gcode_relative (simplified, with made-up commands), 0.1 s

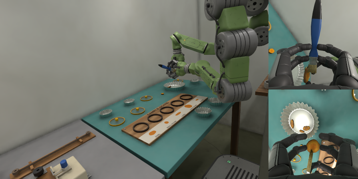R 481 -69 129, 0 1 -100, -99 -11 0, 28, tips 18 -22 131, 18 22 131, -18 25 131, -18 -25 131. L 500 23 187, 100 -7 -7, 3 -43 90, 10, tips 18 15 130, 18 -11 130, -18 -18 130, -18 19 130. Base. Camera -169 890 413, 75 -59 -30, -65 -74 -15

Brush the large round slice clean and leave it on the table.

T2 G91 G1 X0.6 Y-3.3 Z3.2 A0.2 B2.5 C1.1 S0.0
